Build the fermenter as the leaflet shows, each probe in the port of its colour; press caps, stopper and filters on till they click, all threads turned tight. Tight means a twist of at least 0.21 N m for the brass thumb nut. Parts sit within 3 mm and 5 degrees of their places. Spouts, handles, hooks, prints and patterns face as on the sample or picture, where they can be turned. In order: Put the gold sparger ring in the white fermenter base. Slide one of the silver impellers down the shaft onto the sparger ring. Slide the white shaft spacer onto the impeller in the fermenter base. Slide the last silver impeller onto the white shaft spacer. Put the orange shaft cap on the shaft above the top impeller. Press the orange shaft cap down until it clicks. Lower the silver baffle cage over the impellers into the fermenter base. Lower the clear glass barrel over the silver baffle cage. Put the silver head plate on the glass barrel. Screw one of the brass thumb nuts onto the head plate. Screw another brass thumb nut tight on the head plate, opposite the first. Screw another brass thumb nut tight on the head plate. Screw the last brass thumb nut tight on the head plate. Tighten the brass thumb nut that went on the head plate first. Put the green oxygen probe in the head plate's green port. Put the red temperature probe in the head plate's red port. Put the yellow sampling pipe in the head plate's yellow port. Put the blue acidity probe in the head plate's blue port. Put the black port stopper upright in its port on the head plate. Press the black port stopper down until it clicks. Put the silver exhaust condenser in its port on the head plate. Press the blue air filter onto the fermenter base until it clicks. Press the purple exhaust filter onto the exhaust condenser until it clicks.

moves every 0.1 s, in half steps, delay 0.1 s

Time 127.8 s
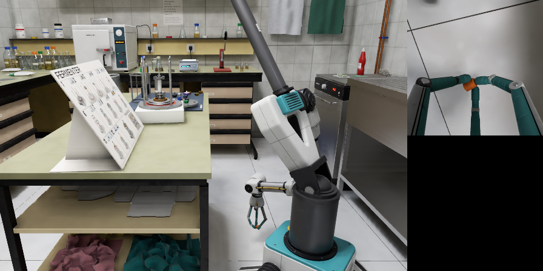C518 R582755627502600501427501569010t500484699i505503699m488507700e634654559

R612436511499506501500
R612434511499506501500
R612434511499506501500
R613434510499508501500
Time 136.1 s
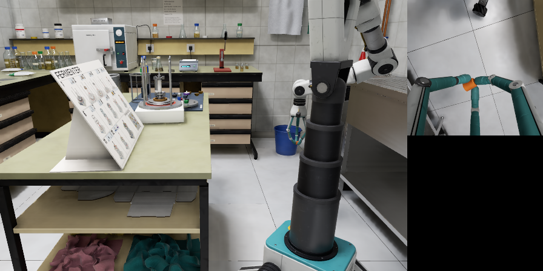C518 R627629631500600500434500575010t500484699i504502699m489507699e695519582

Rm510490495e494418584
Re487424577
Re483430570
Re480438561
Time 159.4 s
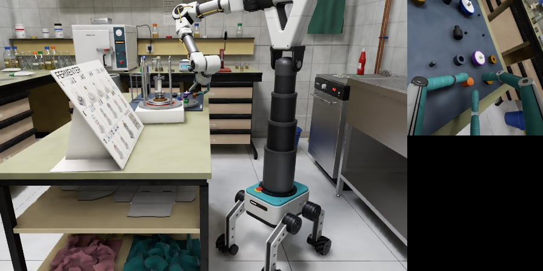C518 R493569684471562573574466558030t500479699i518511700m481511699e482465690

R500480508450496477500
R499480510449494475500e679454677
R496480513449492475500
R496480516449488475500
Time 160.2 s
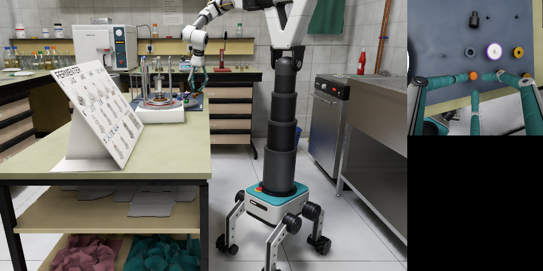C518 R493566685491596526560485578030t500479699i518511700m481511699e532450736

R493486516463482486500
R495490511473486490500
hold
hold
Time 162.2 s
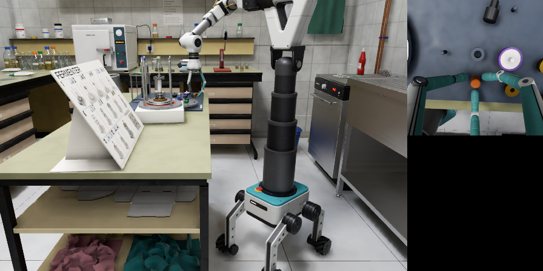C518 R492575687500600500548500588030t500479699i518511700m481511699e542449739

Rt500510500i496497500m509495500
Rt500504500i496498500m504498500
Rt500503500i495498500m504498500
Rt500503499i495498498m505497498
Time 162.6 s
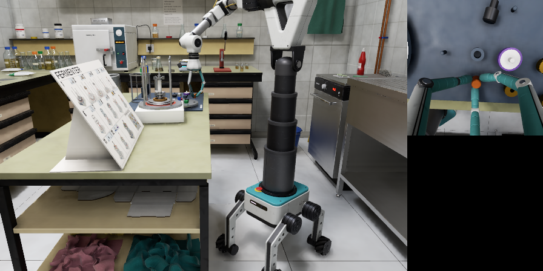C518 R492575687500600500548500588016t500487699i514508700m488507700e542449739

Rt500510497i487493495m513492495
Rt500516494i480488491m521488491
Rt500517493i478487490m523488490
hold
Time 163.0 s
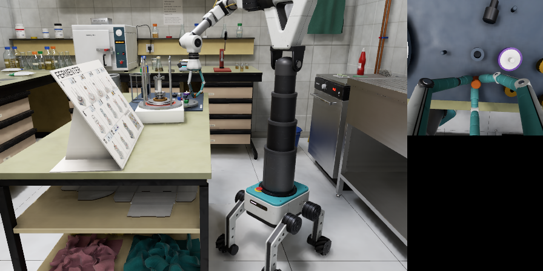C518 R492575687500600500548500588012t500489699i512507699m489505699e542449739

hold
Rt500514495
R501498496m522489490
hold
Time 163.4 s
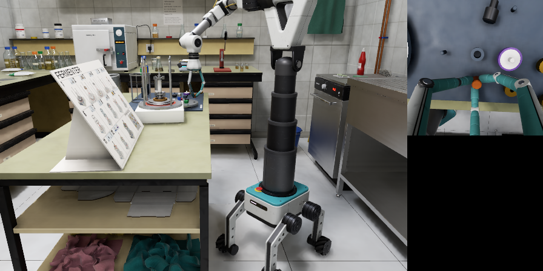C518 R492575687500600500548500588011t500490698i512507699m490505699e542449739

R500498494
hold
hold
Ri478486490m522490490
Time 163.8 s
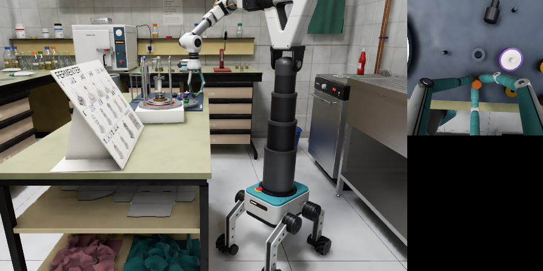C518 R492575686500600500548500588011t500490698i512507699m490505699e541449739

hold
hold
R501484493
R498470484
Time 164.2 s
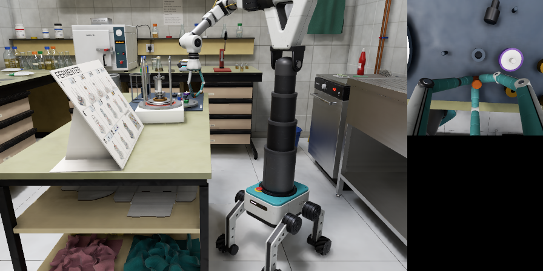C518 R492575686500600500548500588011t500490698i512507699m490506699e541449739

R491444461
R482422435e483504495
R473404407e460510486
R466394389e437514478
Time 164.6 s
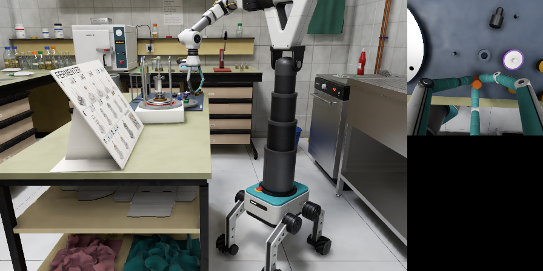C518 R491568682500600500548500588011t500490698i513507699m490506699e541449739

R463390377501498499500i478488490m522491491e416514471
R461390373
R461392370
R463394369500498500500
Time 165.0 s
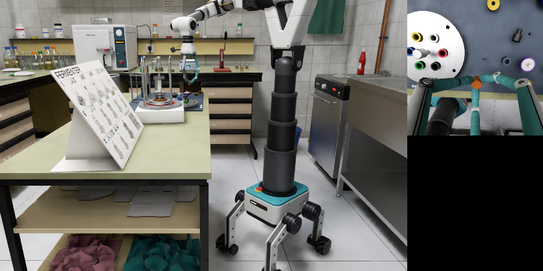C518 R485551663500600500547500588011t500490698i513507699m490506699e529451735

R463396369
R463396369500498500500
R461398368
R463398366501498499500
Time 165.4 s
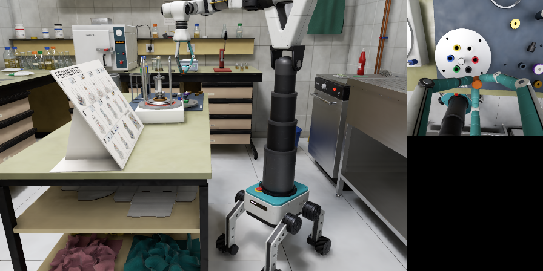C518 R478534643500600500546500589011t500490698i513507699m490506699e510451724

R461400365
R463404363
R460410361500498500500e412472378
R460416358e420468372
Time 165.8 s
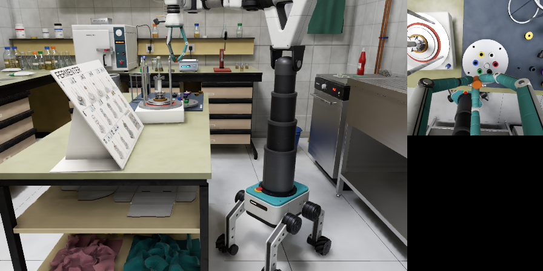C518 R471519621501600501546499589011t500490698i513507699m490506699e491449706

R458428353e429466364
R460446349500498500500e439470359
R458484351
R461526359
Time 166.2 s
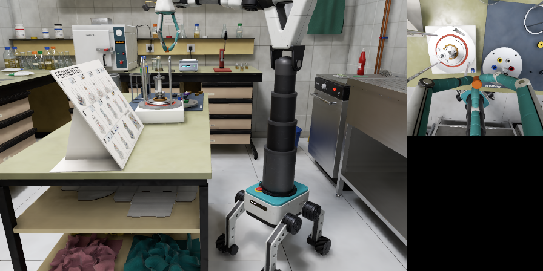C518 R463507597502600501545498589011t500490698i513507699m490506699e478443683

R470570393499498501500
R481598428
R491592466
R498570487t501513496i477488490
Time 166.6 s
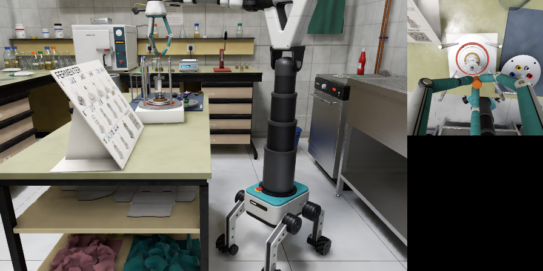C518 R457514578502600502544498590011t500490698i513507699m490506699e472445664

R501538496
hold
hold
hold
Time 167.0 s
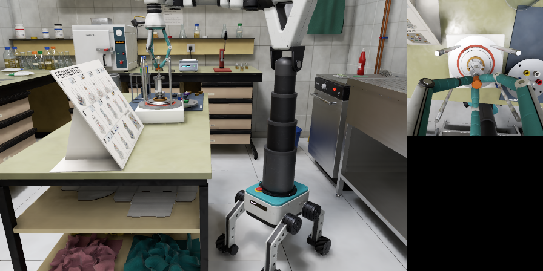C518 R457524576502600501544498590011t500490698i513507699m490506699e472448663

hold
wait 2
R507496501
hold
hold
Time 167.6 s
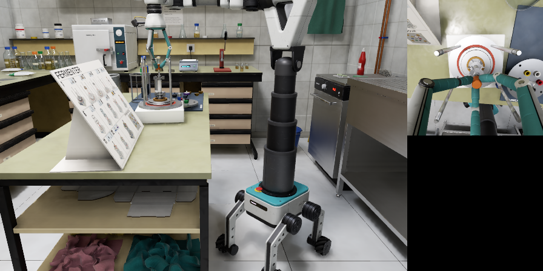C518 R457524576501600501544499590011t500490698i513507699m490506699e472448663

Rt501513495i476489489
hold
hold
R504500499500500503500
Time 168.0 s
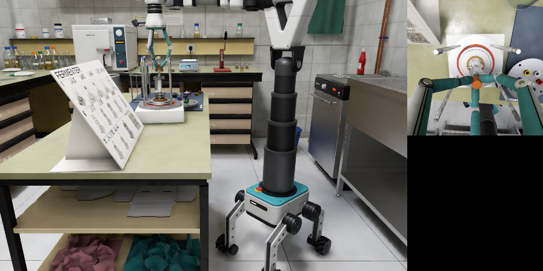C518 R457524576501600501544499590011t500490698i512508699m490506699e472448663

R506504500500500506500
R506506500
R506508500499500507500
hold
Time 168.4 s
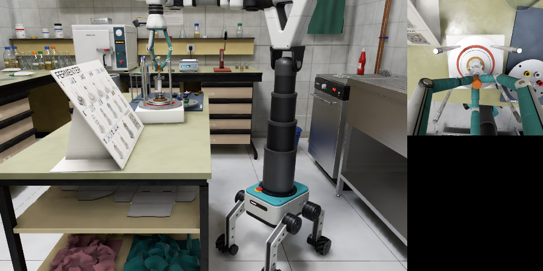C518 R457525576499600501544500590011t500490698i512508699m490506699e472448663

Rt501512496i477488490m523492491
R503502500
R503504500
R503508500
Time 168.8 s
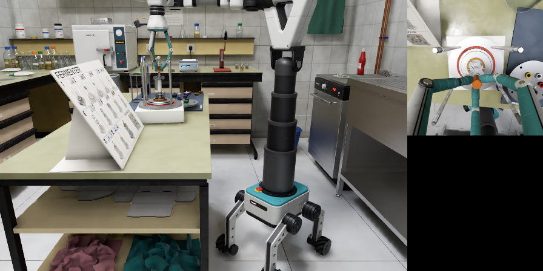C518 R457526576497600500544501590011t500490698i512508699m490507699e472449664

R503510500
R503510500
R503508500
hold
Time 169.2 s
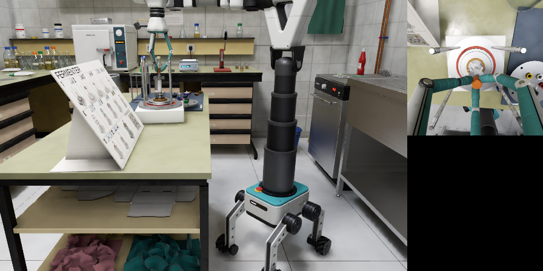C518 R457528576498600500544501590011t500490698i512508699m490507699e472449664

hold
hold
hold
R503502500t501515494i470484485m526489488
R503504500t501514495i474486488m523490490
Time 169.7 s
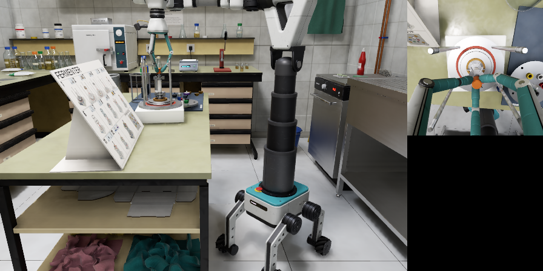C518 R457528576498600500544501590011t500490698i512508699m490507699e472450664

R503504500t500505498i491495497m508497497
Rt500499500i501500500m500501500
Rt500498500i501501500m499501500
Rt500498500i502501500m499501500
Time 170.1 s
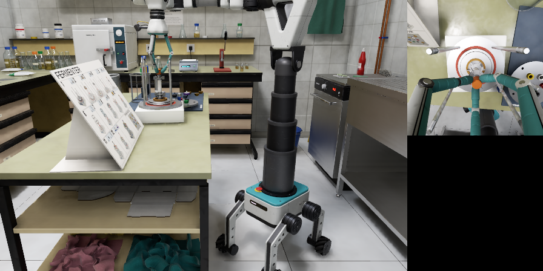C518 R457529576498600500544501590014t500489698i514508699m489507699e472450664

Rt500498500m499501500
Rt500498500i502501500m498501500
Rm499501500
Rt500498500i501500500m498501500
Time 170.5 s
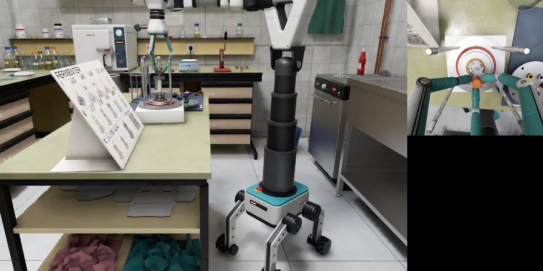C518 R457529576497600500544501590019t500487698i515510699m487509699e472450664

R504488501t500497501i499499500
R503480503500500497500t500497501i499499500m498500500
R503472503
R503470503499500496500t500499500
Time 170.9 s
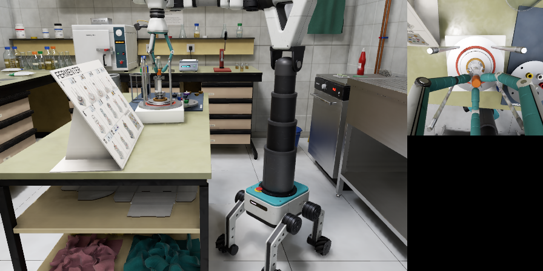C518 R457528577498600500544501590022t500483699i515509699m485509699e472450664

R503478503t500499500
hold
R504494501
Rt500502500i498499500m502499500
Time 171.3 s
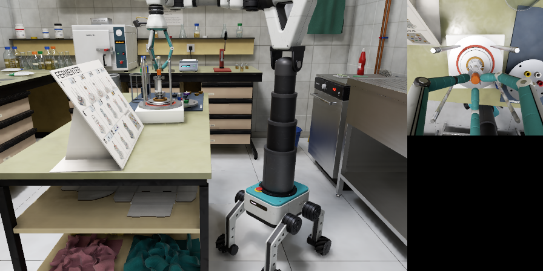C518 R457525577500600499543501590022t500482699i515509699m485509699e472449665

Rt500504500i496497500m504498500
hold
Rt500504500i496497500m504497500
Rt500504500i496498500m504497500
Rt500504500i496498500m504497500
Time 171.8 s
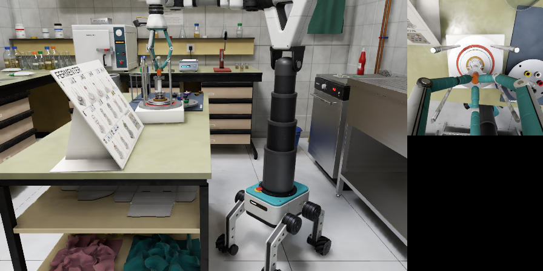C518 R457524577500600499544501590013t500487699i511506699m489507699e472449665

Rt500501500i498499500m501499500
Rt500507498i490494496m510495496
R503498500t500501500i499500500m501500500
R503506500t500505498i493496497m507496497
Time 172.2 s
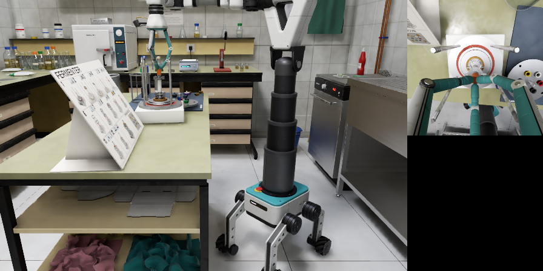C518 R457524577500600499544501590003t500491699i506503699m493504699e472449665

R503512500t500505498i492496497m508496497
R503520500t500499501i502501501m499501501e500506500
R503524500e500504500
R503530500i503502502m498502502
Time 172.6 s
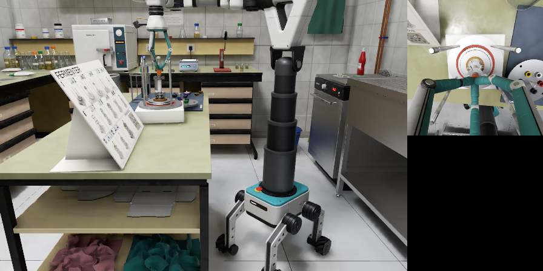C518 R457526577500600499544501590000t500493698i505502698m495502698e472449665

R503536500i503502502m497502502
R501538501i504503503m496502503
Rt500503499i500500501m500500501
Rt500508497i493496498m507496498
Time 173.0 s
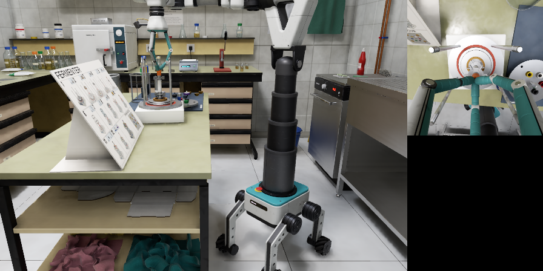C518 R458526577499600499544502590000t500492699i506503697m496503697e472449665

Rt500513495i485492495m514492495
R501534501t500520492i477487490m522487490
Rt500524490i473485487m527483487
R503526503t500517493i480489492m519489492
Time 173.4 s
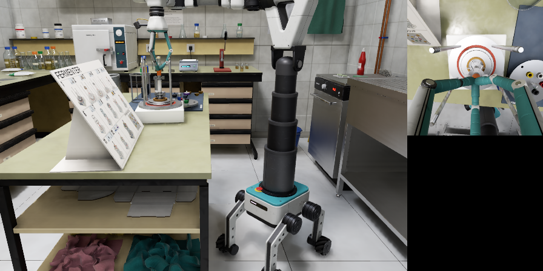C518 R457526576499600498544502590000t500494698i504502696m497502696e472449665

R503516506t500512496i486493496m513492496
R504506504t500508497i491496498m509495498
R504494504t500506499i494498500m505497500
R504490504t500504499i496499500m504498500
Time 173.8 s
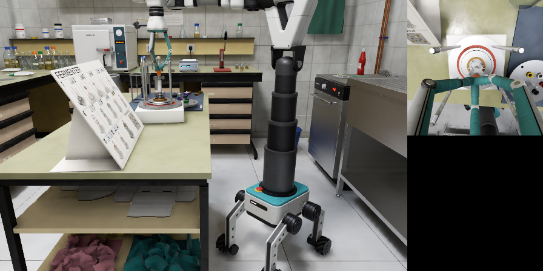C518 R457526576499600499544501590000t500494698i504501696m497502696e472449665

Rt500498500i501502501m498502501
Rt500491501i508506502m491506502
Rt500489501i510507502m489506502
hold
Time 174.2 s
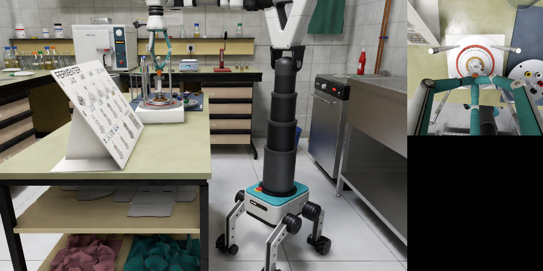C518 R457526577500600499544501590004t500491699i507503698m493504698e472449665

hold
Rm499501500
hold
R503502500
R503510500
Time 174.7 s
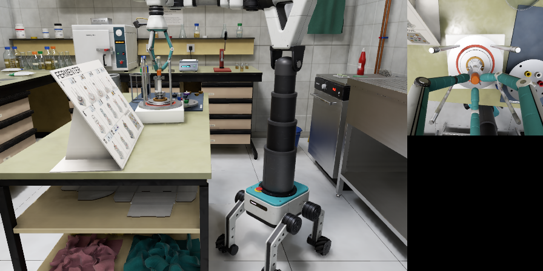C518 R457525577500600499544501590022t500482700i515509700m485509700e472449665

R503518500
R503524500
R504520499
R504512499
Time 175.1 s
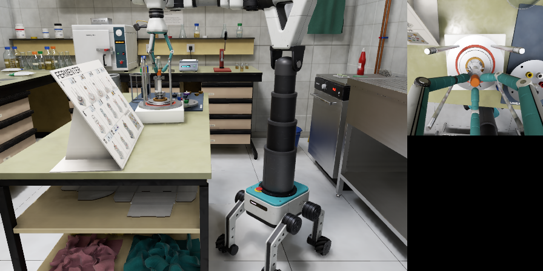C518 R457529577500600500544501590022t500482700i515509700m485509700e472450665

hold
R503500500
Rt500506500i496497500m504497500
hold
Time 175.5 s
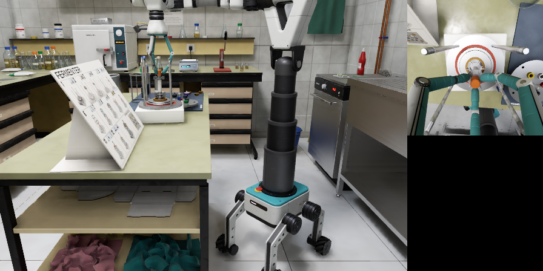C518 R457530577500600499543501590022t500482700i515509700m485509700e472450665

Rt500506500i495497500m504498500
Rt500501499i498499499m501500499
R503496500
R503492500
R503488500
R504484499i499500500m501499500
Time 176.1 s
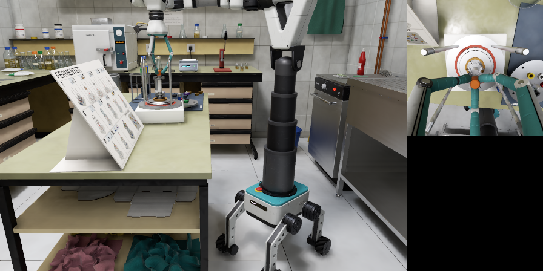C518 R457530577500600500544501590016t500486699i512507699m487507699e472450665

R504486499
hold
hold
R503494500i498499499
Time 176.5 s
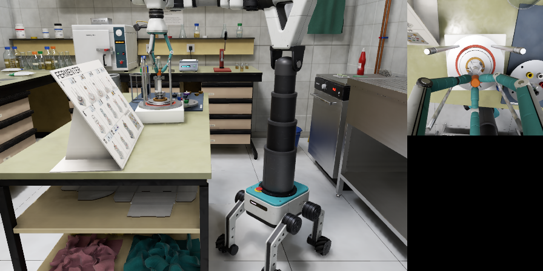C518 R457528577500600499544501590016t500486699i513507700m487507699e472450665

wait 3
Ri500499500m501500500
Rt500499500i501500500m499500500
Rt500498500i502501500m499501500
Rt500497500m498501500
Rt500496500i504502500m497502500
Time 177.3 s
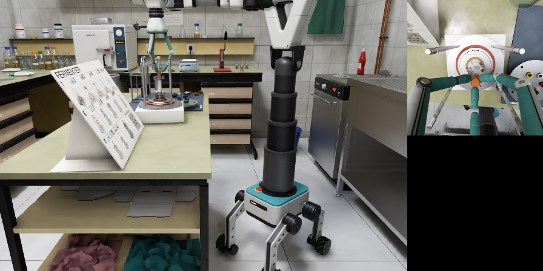C518 R457528577500600499544501590019t500484699i514508700m486507700e472450665

Rt500496500i504502500m496502500
Ri503502500m497502500
hold
hold
hold
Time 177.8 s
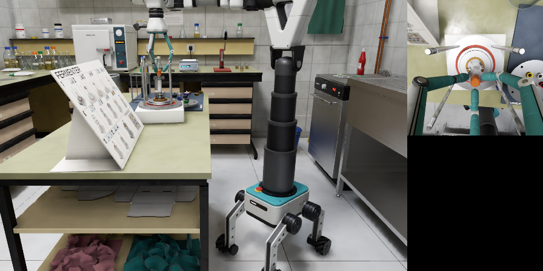C518 R457528577500600499544501590028t500480699i518510700m482510700e472450665

hold
R504484499
R503468500t500497500i502501500m498502500
R503434500t500491500i507504500m493504500
R500406506t500486500i512507500m489507500
R489388534t500484500i515508500m486508500
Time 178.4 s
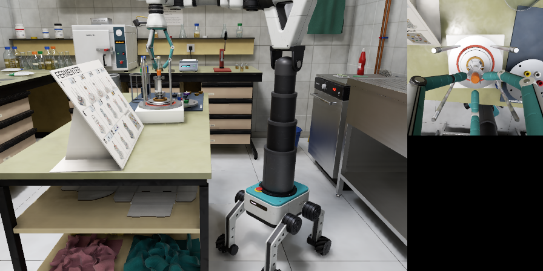C518 R457522577500600499544501590038t500474699i522513700m478513700e472448665

R476392568t500483500i515509500m485509500
R459420608t500483500i515509500m484509500e525476589
R447454632501498499500t500483500i515509500m484509500
R441486647t500483500i516509500m484509500
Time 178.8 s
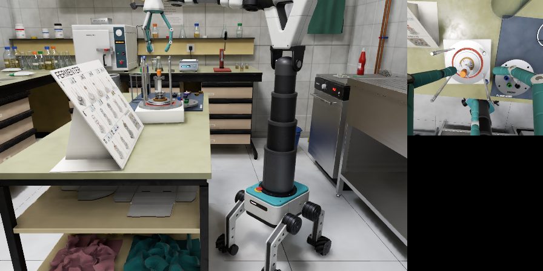C518 R453506588499600499544501590082t500452700i541524700m459523700e474443672

R438506649t500483500i516509500m485509500
R437520651501498501500t500486500i513507500m487507500
R438526649501498501500
R438532649
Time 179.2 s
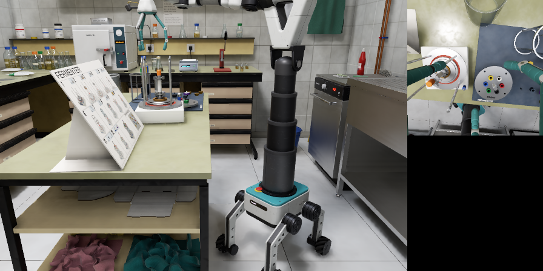C518 R442508613500600499542501591124t500431700i559534700m441534700e481444690

R440536648501498501500
R441540647
R441544647501498501500
R444550644
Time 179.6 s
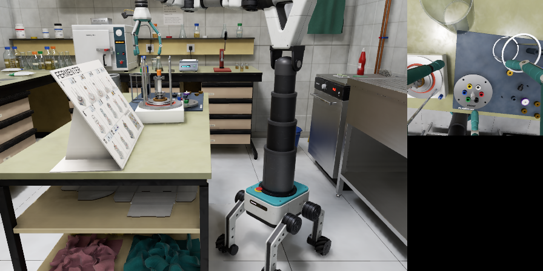C518 R432514637500600500541500591127t500430700i561535700m439535700e489448703

R444558638500498500500
R451568622
R459574602
R474566570
